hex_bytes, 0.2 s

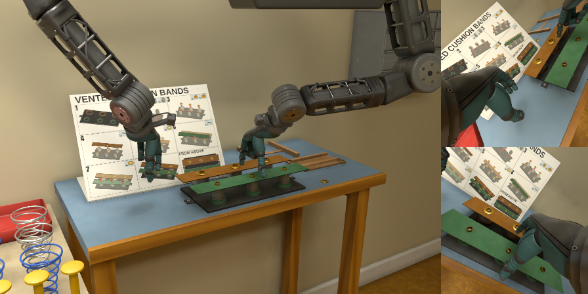R 88 416 1102, -7 100 -3, -49 -1 87, 66, tips 15 -10 124, 16 100 125, 6 43 75, -10 40 66. L -169 391 1001, 1 100 0, 0 0 -100, 51, tips 15 -14 125, 24 -80 125, 7 -80 125, -10 -40 66. Base. Camera 500, 0 31 95, 100 0 0

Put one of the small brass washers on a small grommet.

78C8F77A58057E47E47CF8008328098007BE7D1800800800800800800800800800800800800781800800800800800800800800800800800800800800800
